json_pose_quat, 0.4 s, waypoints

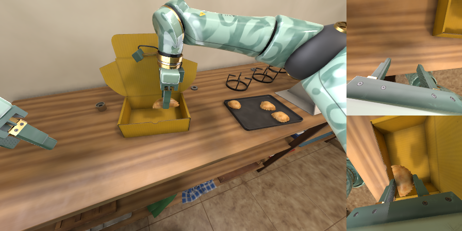R 560 -33 121, 0 13 -99, 100 -2 -1, 46. L 408 262 160, 17 0 -99, -16 -99 -3, 70. Base. Camera 237 -12 367, 70 -11 -70, -15 -99 0
{"right": {"position": [0.560, -0.033, 0.121], "rotation": [0.048, -0.711, -0.700, -0.044], "gripper": 0.046}, "left": {"position": [0.408, 0.262, 0.160], "rotation": [0.007, -0.993, 0.084, -0.085], "gripper": 0.070}, "base": [0.000, 0.000, 0.000]}

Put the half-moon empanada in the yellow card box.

{"right": {"position": [0.566, 0.064, 0.114], "rotation": [0.047, -0.714, -0.697, -0.050], "gripper": 0.042}, "left": {"rotation": [0.006, -0.993, 0.084, -0.085]}}
